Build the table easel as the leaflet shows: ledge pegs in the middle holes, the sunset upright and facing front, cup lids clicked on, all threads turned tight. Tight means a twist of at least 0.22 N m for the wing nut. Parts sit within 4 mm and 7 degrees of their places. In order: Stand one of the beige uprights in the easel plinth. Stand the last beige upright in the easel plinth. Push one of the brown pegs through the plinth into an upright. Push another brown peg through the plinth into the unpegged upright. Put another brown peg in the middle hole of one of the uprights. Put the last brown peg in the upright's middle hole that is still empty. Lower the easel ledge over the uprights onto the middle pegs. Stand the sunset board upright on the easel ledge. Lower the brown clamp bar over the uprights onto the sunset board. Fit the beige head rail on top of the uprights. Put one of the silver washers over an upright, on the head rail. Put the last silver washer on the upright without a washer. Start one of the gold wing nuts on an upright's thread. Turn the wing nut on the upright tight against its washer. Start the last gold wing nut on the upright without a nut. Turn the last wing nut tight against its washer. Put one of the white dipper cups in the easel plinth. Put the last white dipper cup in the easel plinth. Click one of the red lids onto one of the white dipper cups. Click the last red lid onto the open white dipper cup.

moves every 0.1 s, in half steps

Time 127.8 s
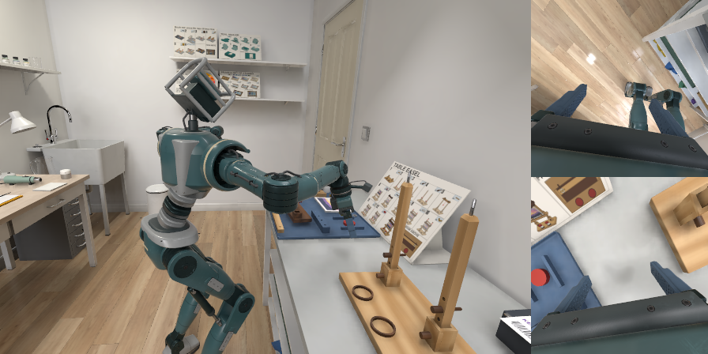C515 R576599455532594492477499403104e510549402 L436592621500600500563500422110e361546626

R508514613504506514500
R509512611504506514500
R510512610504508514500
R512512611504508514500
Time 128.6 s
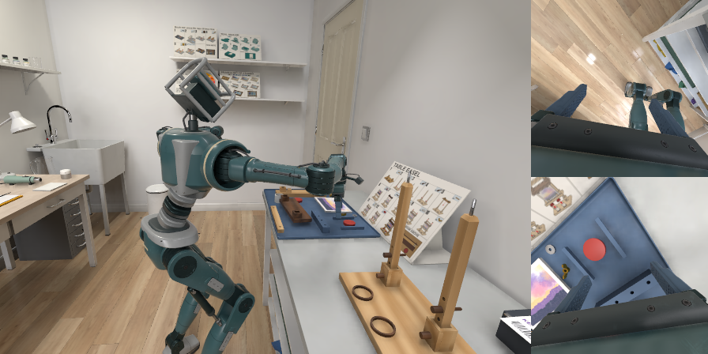C515 R580605504512599495466499406104e541549439 L436592621500600500563500422110e361546626

R512512611504510511500
R510512610505508509500
R508512603505508509500
R509510589507506508500
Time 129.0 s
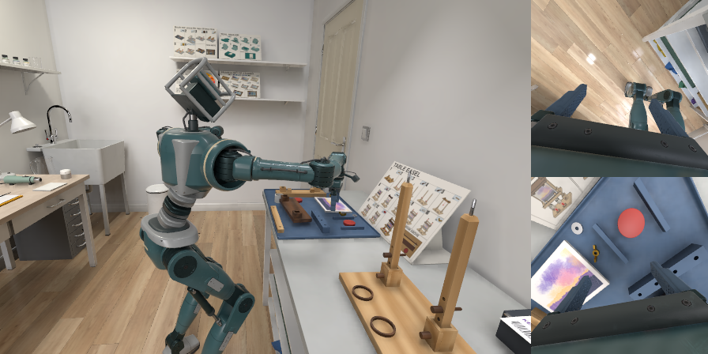C515 R582607528503600497460499409104e546551462 L436592621500600500563500422110e361546626

R506506561503504505500
R504504534503502502500
hold
R500500503
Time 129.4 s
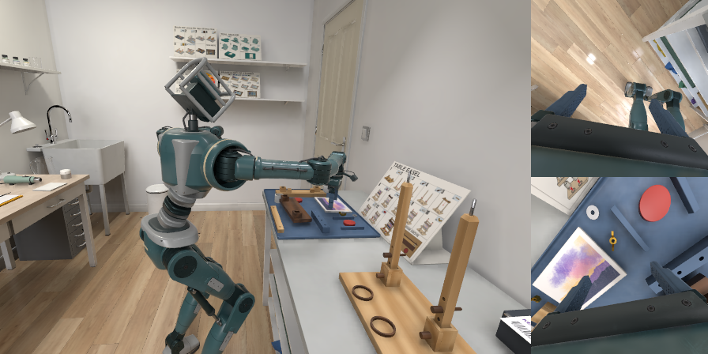C515 R583608537500600500458500409104e546552471 L436592621500600500563500422110e361546626

hold
hold
B500500501
B499500508
B498498520
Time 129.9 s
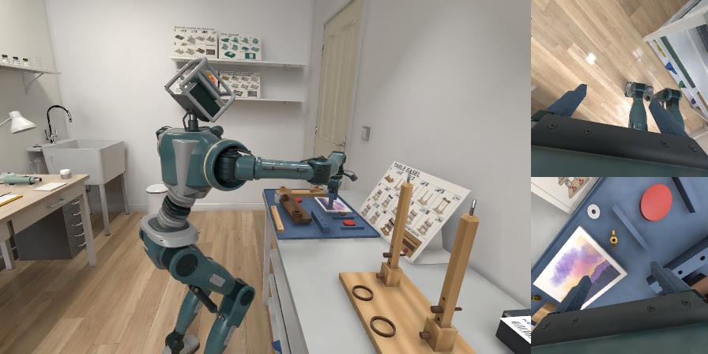C515 R583608538500600500459500409104e546552472 L435592621500600500564500423110e360546626

B496496535
B494495548
B493494559
B493493567
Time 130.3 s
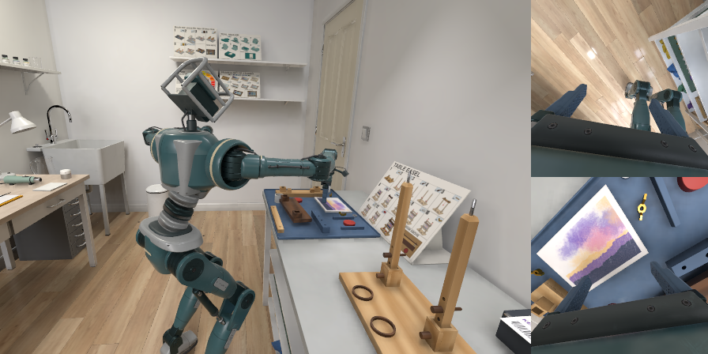C515 R576608556501600500471500404104e549552486 L418592619500600500573500432110e343546613

B492492571
B492492572
B492492570
B493493566
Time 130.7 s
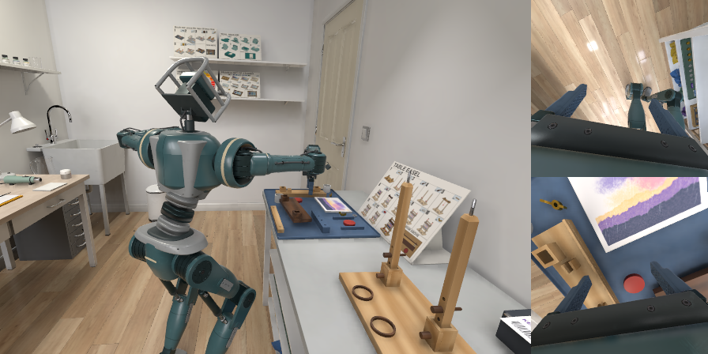C515 R561608583501600500493500400104e550552509 L394592610501600500586499449110e322546588

B493494558
B495495547
B496497534
B498498519
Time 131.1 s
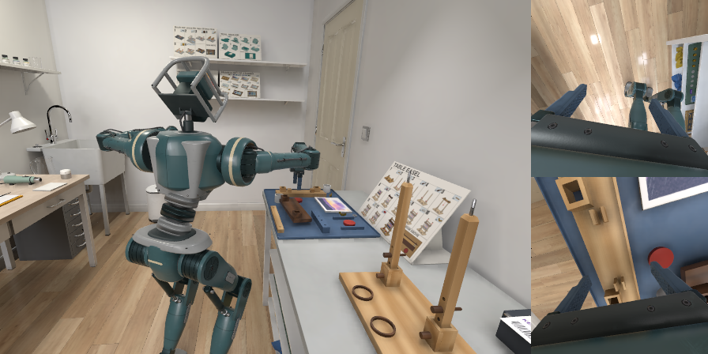C515 R549608598501600500507500400104e548552524 L379592602501600500592499462110e310546569

hold
hold
hold
R500500500
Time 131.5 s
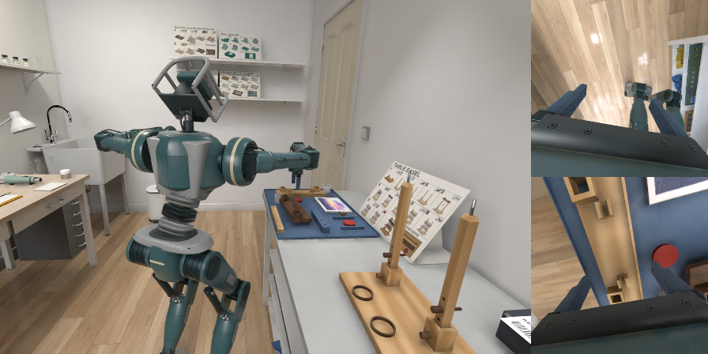C515 R547608601501600500508500400104e548552525 L377592601500600500593500464110e310546568

hold
hold
R500500500
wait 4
R499504502
R499512502
R499526502
